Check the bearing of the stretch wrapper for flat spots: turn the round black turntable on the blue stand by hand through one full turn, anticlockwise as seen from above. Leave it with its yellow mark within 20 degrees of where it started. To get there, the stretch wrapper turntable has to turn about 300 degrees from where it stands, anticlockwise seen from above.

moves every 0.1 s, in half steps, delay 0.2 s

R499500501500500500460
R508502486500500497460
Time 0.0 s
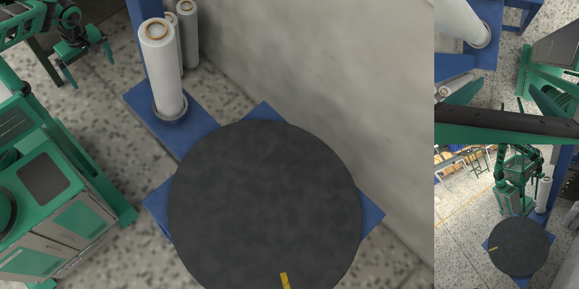C567 R407766421500600500426500433128e384633347

R521506462500500494460
R536510434500500492460
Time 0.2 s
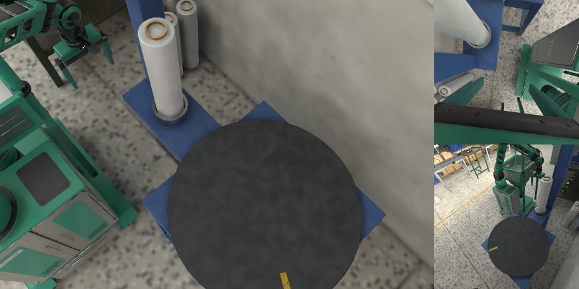C567 R408766420501600500426501433117e383632346

R548514413501500490460
R555514403500500489460
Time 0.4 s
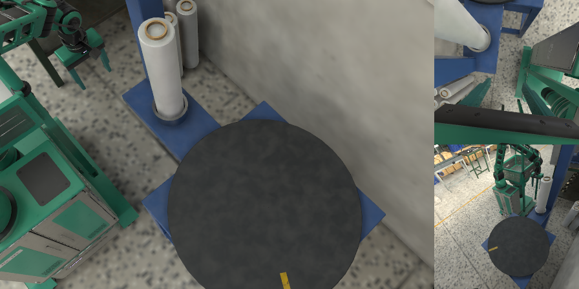C567 R411767413503600500426503433088e382631343

R559516402500500489460
R566518406500500489460
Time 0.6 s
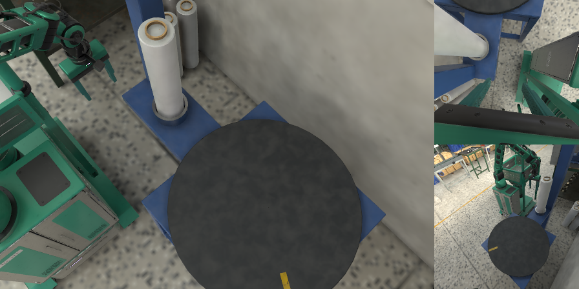C567 R417769403507600501426506433059e380629338

R572516411501500487460
R581516417500500486460
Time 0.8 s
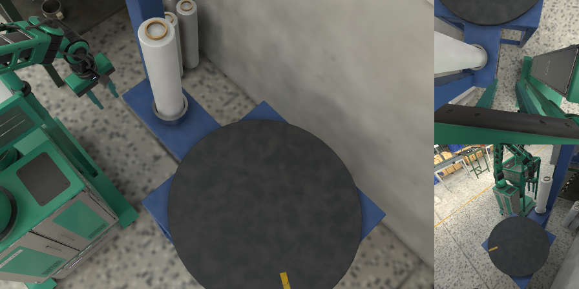C567 R424771394511599501427509433048e380627334

R587516425500500486460
R595518431498500487460
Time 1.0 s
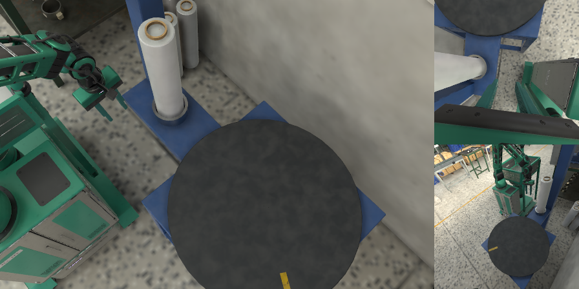C567 R432772385516599502427513433041e380627331

R597518438500500489500
R601518445501502487500
